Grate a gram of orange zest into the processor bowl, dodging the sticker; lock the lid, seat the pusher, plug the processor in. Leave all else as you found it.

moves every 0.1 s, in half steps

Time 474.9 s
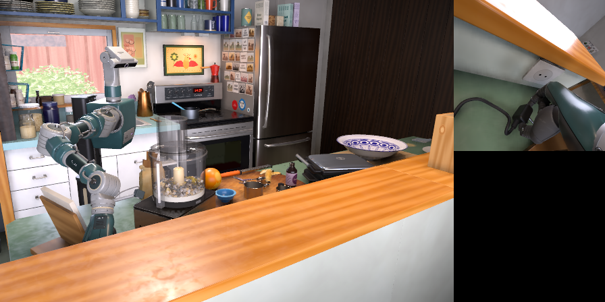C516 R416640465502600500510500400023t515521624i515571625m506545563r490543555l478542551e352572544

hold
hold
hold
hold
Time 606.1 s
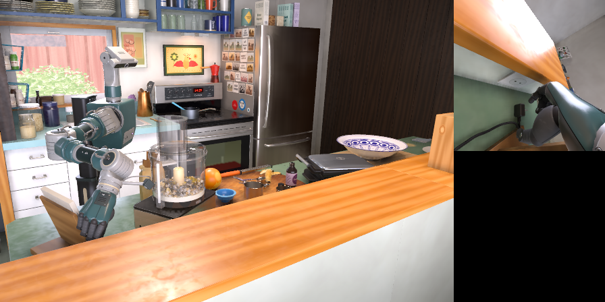C516 R410622462472596494502494400038t515510624i515583626m506544574r490540566l479539559e358575544

hold
hold
hold
hold
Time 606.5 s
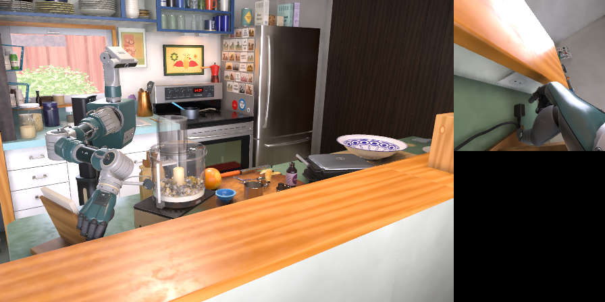C516 R410622462472596494502494400038t515510624i515583626m506544574r490540566l479539559e358575544

hold
hold
hold
hold
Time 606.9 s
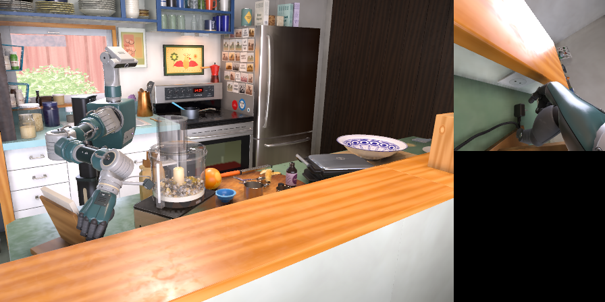C516 R410622462472596494502494400038t515510624i515583626m506544574r490540566l479539559e358575544

hold
hold
hold
hold
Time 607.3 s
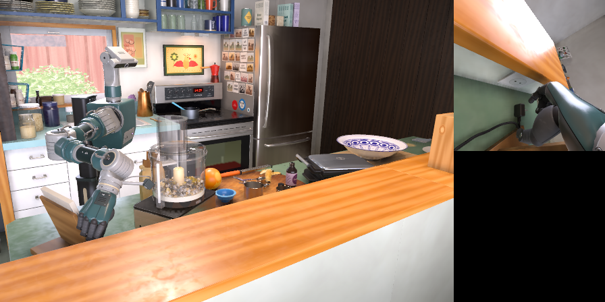C516 R410622462472596494502494400038t515510624i515583626m506544574r490540566l479539559e358575544

hold
hold
hold
hold
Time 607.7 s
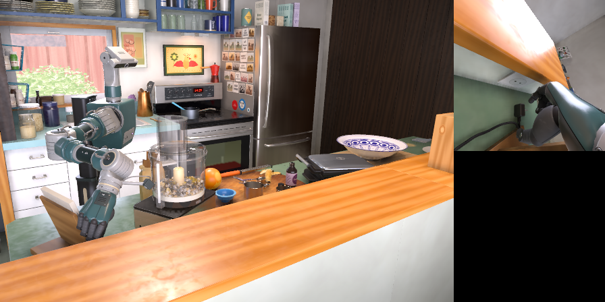C516 R410622462472596494502494400038t515510624i515583626m506544574r490540566l479539559e358575544

hold
hold
hold
hold
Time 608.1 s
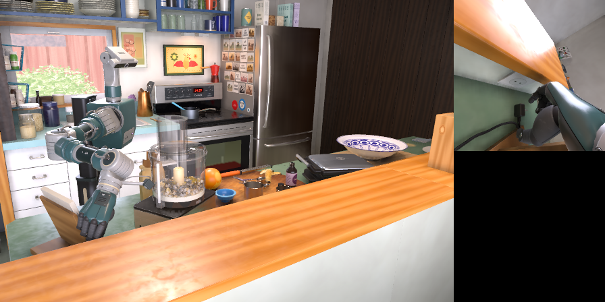C516 R410622462472596494502494400038t515510624i515583626m506544574r490540566l479539559e358575544

hold
hold
hold
hold
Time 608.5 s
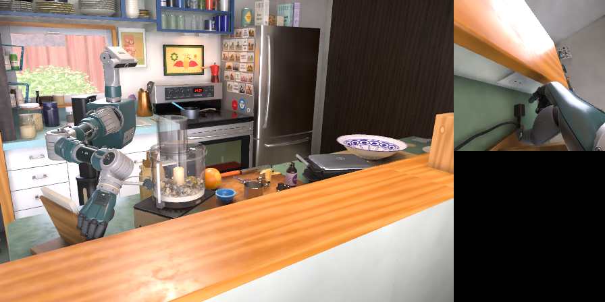C516 R410622462472596494502494400038t515510624i515583626m506544574r490540566l479539559e358575544

hold
hold
hold
hold
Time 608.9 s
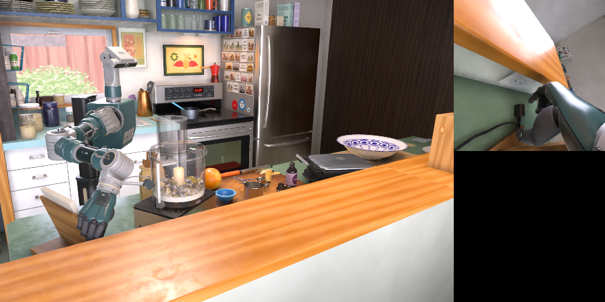C516 R410622462472596494502494400038t515510624i515583626m506544574r490540566l479539559e358575544

hold
hold
hold
hold
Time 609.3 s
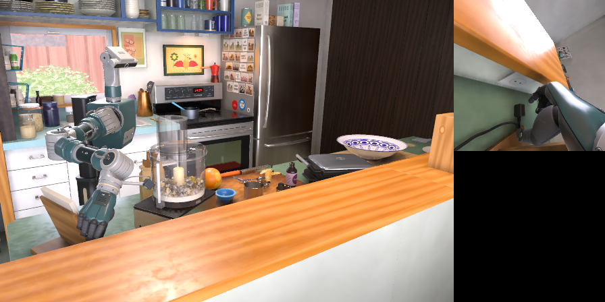C516 R410622462472596494502494400038t515510624i515583626m506544574r490540566l479539559e358575544

hold
hold
hold
hold
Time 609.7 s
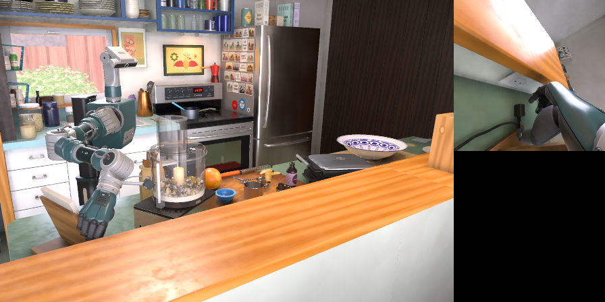C516 R410622462472596494502494400038t515510624i515583626m506544574r490540566l479539559e358575544

hold
hold
hold
hold
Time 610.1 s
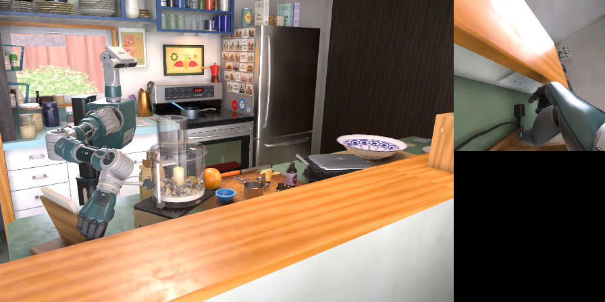C516 R410622462472596494502494400038t515510624i515583626m506544574r490540566l479539559e358575544

hold
hold
hold
hold
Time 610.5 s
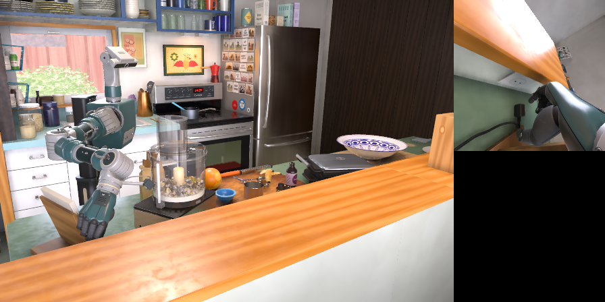C516 R410622462472596494502494400038t515510624i515583626m506544574r490540566l479539559e358575544

hold
hold
hold
hold
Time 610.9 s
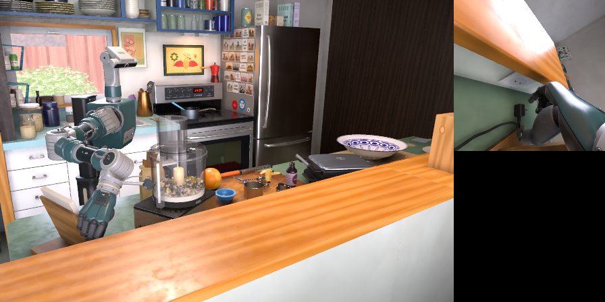C516 R410622462472596494502494400038t515510624i515583626m506544574r490540566l479539559e358575544

hold
hold
hold
hold
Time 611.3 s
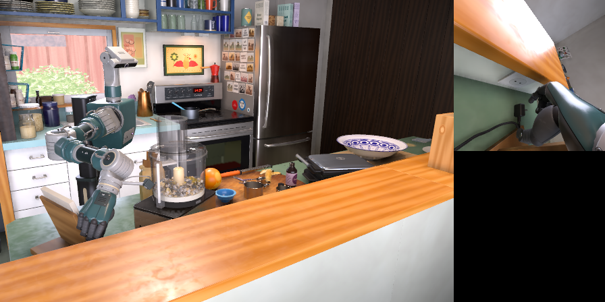C516 R410622462472596494502494400038t515510624i515583626m506544574r490540566l479539559e358575544

hold
hold
hold
hold
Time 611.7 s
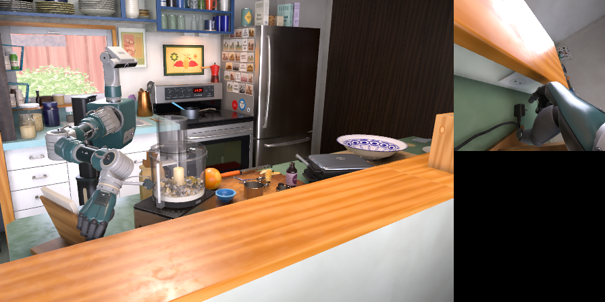C516 R410622462472596494502494400038t515510624i515583626m506544574r490540566l479539559e358575544

hold
hold
hold
hold
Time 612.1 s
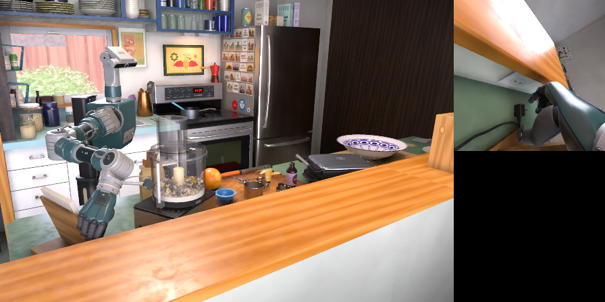C516 R410622462472596494502494400038t515510624i515583626m506544574r490540566l479539559e358575544

hold
hold
hold
hold
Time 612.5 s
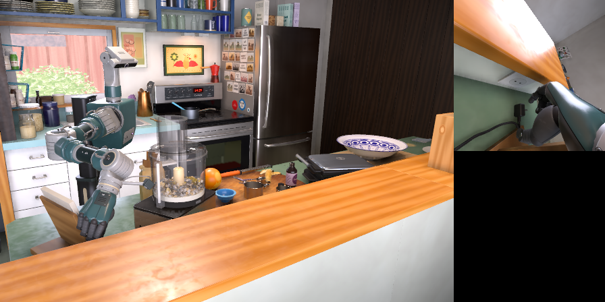C516 R410622462472596494502494400038t515510624i515583626m506544574r490540566l479539559e358575544

hold
hold
hold
hold
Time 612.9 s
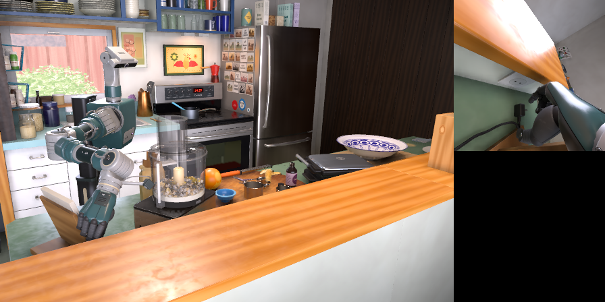C516 R410622462472596494502494400038t515510624i515583626m506544574r490540566l479539559e358575544

hold
hold
hold
hold
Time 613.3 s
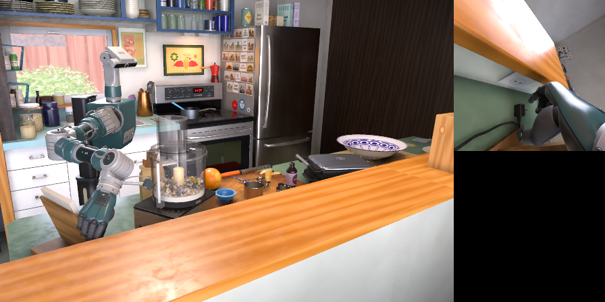C516 R410622462472596494502494400038t515510624i515583626m506544574r490540566l479539559e358575544

hold
hold
hold
hold
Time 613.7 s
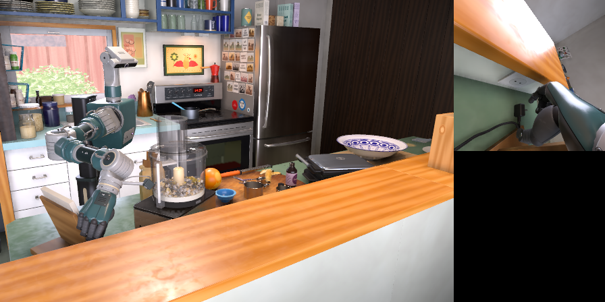C516 R410622462472596494502494400038t515510624i515583626m506544574r490540566l479539559e358575544

hold
hold
hold
hold
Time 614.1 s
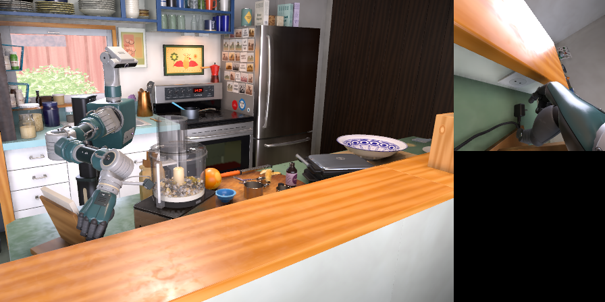C516 R410622462472596494502494400038t515510624i515583626m506544574r490540566l479539559e358575544

hold
hold
hold
hold
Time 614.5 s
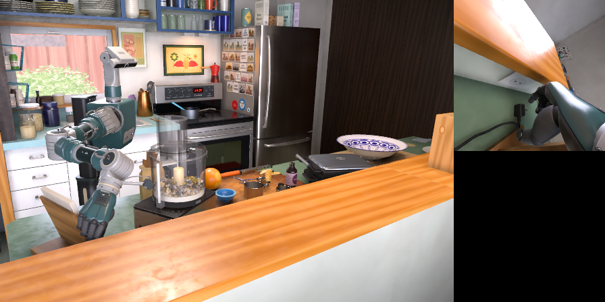C516 R410622462472596494502494400038t515510624i515583626m506544574r490540566l479539559e358575544

hold
R494508498498490511500
R491516496497480519500
R489520495494478523500
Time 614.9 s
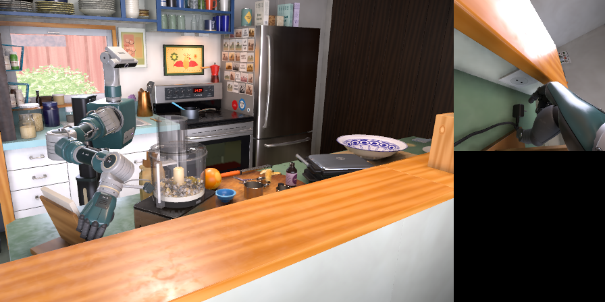C516 R409624461465593490510493401038t515510624i515583626m506544574r490540566l479539559e358575544

R487520494494478523500
R486520493494476523500
R486522493497476522500
R487522491496478521500
